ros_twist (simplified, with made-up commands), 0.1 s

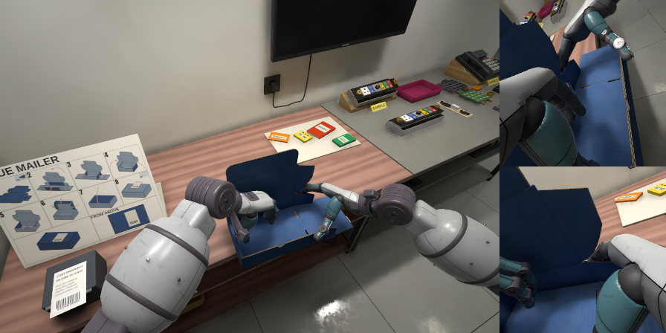R 620 -69 59, 12 81 -58, 97 -22 -9, 119, tips 21 -30 142, 29 143 145, 6 143 147. L 630 85 73, -1 0 -100, -31 95 0, 75, tips 21 -10 153, 30 -105 155, 6 -106 155. Base. Camera 276 251 697, 67 -28 -69, -42 -91 -4

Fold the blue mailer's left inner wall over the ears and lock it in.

right_twist: {linear: {x: 0.000, y: 0.000, z: 0.000}, angular: {x: 0.00, y: 0.00, z: 0.00}}
right_gripper: {position: 0.119}
right_thumb: {thumb_x: 0.008, thumb_y: -0.010, thumb_z: -0.018}
right_index: {index_x: 0.000, index_y: 0.000, index_z: 0.000}
right_middle: {middle_x: 0.000, middle_y: 0.009, middle_z: -0.015}
left_twist: {linear: {x: 0.009, y: -0.003, z: -0.124}, angular: {x: 0.03, y: 0.00, z: -0.02}}
left_gripper: {position: 0.075}
left_thumb: {thumb_x: 0.000, thumb_y: 0.000, thumb_z: 0.000}
left_index: {index_x: 0.000, index_y: 0.000, index_z: 0.000}
left_middle: {middle_x: 0.000, middle_y: 0.000, middle_z: 0.000}
cmd_vel: {linear: {x: 0.000, y: 0.000}, angular: {z: 0.00}}
